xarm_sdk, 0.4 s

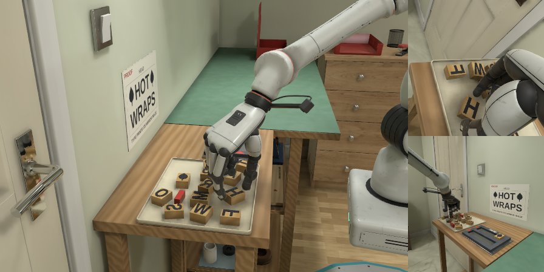R 461 259 839, -1 -1 -100, 63 78 -1, 30, tips 21 31 177, 22 102 178, 9 62 105, -14 57 94, -31 56 84. Base. Camera 286 1058 1320, 27 -88 -39, -96 -29 -1
arm.set_servo_cartesian([460.9, 258.7, 838.7, -179.5, 0.0, 141.3])
arm.set_gripper_position(187)
arm.move_thumb(21.4, 30.8, 176.9)
arm.move_index(21.5, 102.5, 178.2)
arm.move_middle(9.2, 61.9, 105.2)
arm.move_ring(-13.7, 56.8, 93.6)
arm.move_little(-30.6, 55.5, 84.4)
base.move(0.0, 0.0, 0.0)

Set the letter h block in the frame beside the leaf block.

arm.set_servo_cartesian([460.4, 258.7, 831.1, -179.6, 0.1, 141.2])
arm.set_gripper_position(188)
arm.move_thumb(21.3, 31.3, 176.9)
arm.move_index(21.4, 102.5, 177.5)
arm.move_middle(9.1, 62.0, 105.4)
arm.move_ring(-13.8, 56.8, 93.7)
arm.move_little(-29.9, 55.7, 83.9)
